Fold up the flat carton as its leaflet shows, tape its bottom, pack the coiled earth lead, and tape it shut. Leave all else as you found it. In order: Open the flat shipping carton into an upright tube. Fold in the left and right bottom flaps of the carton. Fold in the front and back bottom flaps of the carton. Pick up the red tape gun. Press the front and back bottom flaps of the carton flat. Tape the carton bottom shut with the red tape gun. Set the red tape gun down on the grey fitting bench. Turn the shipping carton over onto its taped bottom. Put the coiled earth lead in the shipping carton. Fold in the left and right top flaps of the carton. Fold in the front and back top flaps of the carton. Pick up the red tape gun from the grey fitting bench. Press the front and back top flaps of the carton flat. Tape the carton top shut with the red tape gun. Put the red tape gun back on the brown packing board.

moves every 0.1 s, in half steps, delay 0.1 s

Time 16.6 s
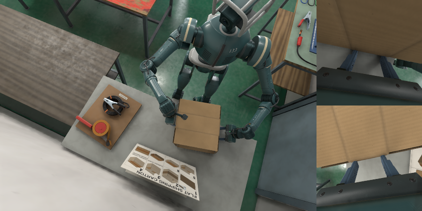C572 R536749303534594494482500402060e491719374 L612789288445583510518500598060e689748340

R573538488494500473500 L479492506509500541500
R563544489496500476500 L478484504509502541500
R549548492498500480500 L476474502509500543500
R535550495497500484500 L476466502509500541500
R527540494495500484500 L478462502507500539500
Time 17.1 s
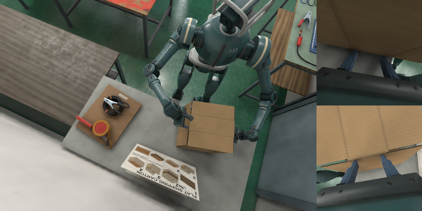C572 R553752301557582491482501402060e495726372 L610786289419557515518500598060e690753346

R529510494493500481500 L488456501505500537500
R528506496495500484500 L492464503506498529500
R520508496497500488500 L492478501503498518500
R500502500499500492500 L500508500498500496500
R480492504 L510534497496500476500
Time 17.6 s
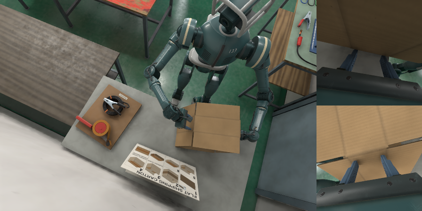C572 R559756299568572488482500402060e497734375 L607778289408536517518500598060e688757348

R459490509 L512546497493500463500
R445494510498500496500 L512546499491500461500
R431504513499500492500 L514534497493500461500
R421516514497500488500 L518520495493500463500e505484488
R429528512489498491500 L531502492486500477500
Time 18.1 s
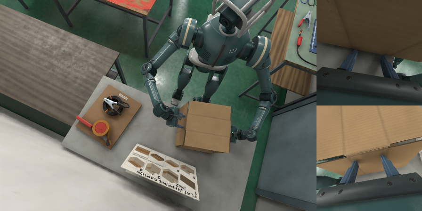C572 R545755302571569487482500402060e492734380 L610788289425565514518500598060e690753345

R445536510480498494500 L543488491479500490500
R472538504470498496500 L537472493471500506500
R492542499464498495500 L523460494469502516500
R504540496462498495500 L508452497466504519500
R508532495462498495500 L498450498466504519500
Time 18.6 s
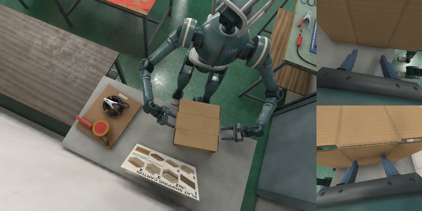C572 R535765303576559472483477404060e487741392 L618781287425567498518523596060e699750350

R514524495462496497500 L490452499466504519500
R518518495462496497500 L484458501466504519500
R525512494462496499500 L482468503467506517500
R529506494464496501500e521536518 L480478502467506517500
R529500492466496501500 L476486502468510520500
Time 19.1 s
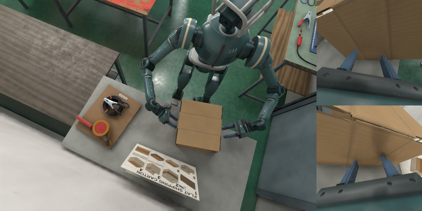C572 R540770302578544455485444418060e489751400 L615770287415550483516555582060e705751357

R529500492468496499500 L476492502472512520500
R527500494480496500500 L478498502483508515500
R526502498492496501500 L476500504493504507500
R526502498498496500500 L475502508498504504500
hold
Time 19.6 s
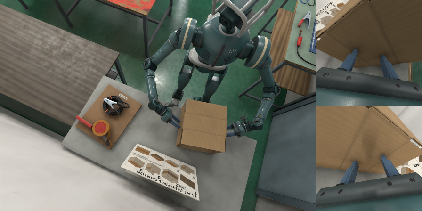C572 R543770301578536448486429431060e493757403 L612768287409536480513571570060e702756361

hold
R526478504516496495500 L475478508516506499500
R523452508531498490500 L471450506532510499500
R519440510537498487500 L467438507538510499500
R515446511537496485500 L463446511540510499500
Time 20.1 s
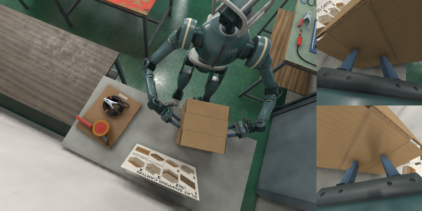C572 R543765301578539452484437424060e490753401 L611763286409539486515563577060e701754356

R509452511537498485500 L459454513540510499500
R507460513537498485500 L457462513540508497500
R503470514537500483500 L455468514540508497500
R501474514537500483500 L451472516540508497500
R497478514535500483500 L449478516538508497500
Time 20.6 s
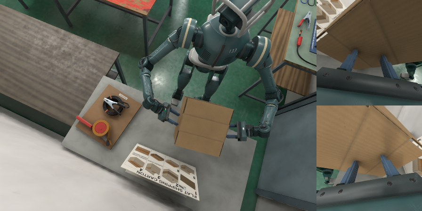C572 R539753305583543465477469408060e486745397 L606751287410543507522531593060e695747344

R497480514535502483500 L449482516538506497500
R495484516537502483500 L446486518540506497500
R495488514537502483500 L446488518540506497500
R495492514535504483500 L446492518540504497500
R495496514535504483500 L448496518539504495500
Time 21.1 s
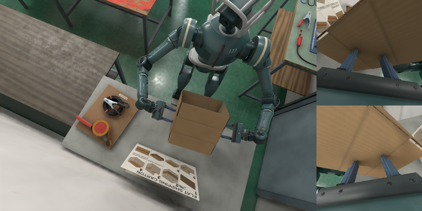C572 R531748310589540477472507404060e484740395 L597746289413540528527492596060e685744335

R497500512535504483500 L448502518539504495500
R497504512536504481500 L451504516539504493500
R499508510536506481500 L453508516539502493500
R501512510535506483500 L457510517539502493500
R505516508537506483500 L461516515539502493500
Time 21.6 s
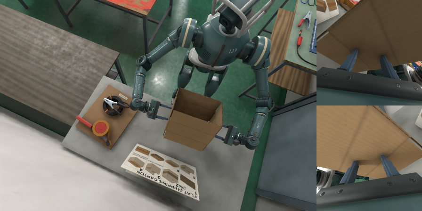C572 R524749314593532485471542414060e483739396 L589747291416532543528458586060e675743330

R509518507535506483500 L463518513539502491500
R514522505535506483500 L467522511537502491500
R516524503533506485500 L471524512535502491500
R520516500521504490500 L477516510523502494500
L479504510
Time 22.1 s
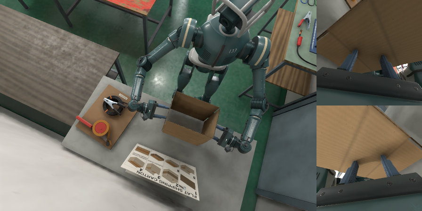C572 R522754316596523487475568431060e484741397 L586752291418523553526432569060e666743328

hold
hold
hold
R520514496 L479514512
R520528496 L479528512
R520530496 L479530512
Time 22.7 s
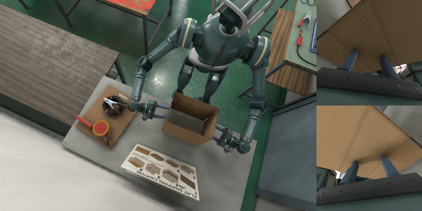C572 R522756317597522487475570433060e484742397 L586755291418522554525430566060e665743328

R518520497 L483520511
R506508502 L498508506
R490498503500498502500 L516502501498502498500
R472478500489498511500 L530482500486502499500
R458460497476498518500 L540462503472502502500
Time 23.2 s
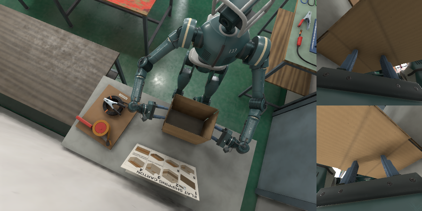C572 R521760317597522488476570433060e485743396 L586758291419522554525430567060e664744329

R454452492472496522500 L544456507464504501500
R457452489472496522500 L541456509464506501500
R471452486472496522500 L527454512466504503500
R481450480472496522500 L515452517466504503500
R488448477472496522500 L510452521466506503500
